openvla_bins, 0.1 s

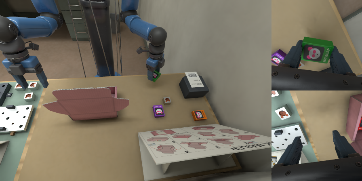R -432 -26 544, -5 75 65, 99 -5 13, 71. L 102 -90 715, 3 63 78, 60 -63 48, 61. Base. Camera 623, 8 -56 -83

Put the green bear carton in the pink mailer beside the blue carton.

128 128 128 128 128 128 193 112 127 123 127 135 139 161 128 128 128
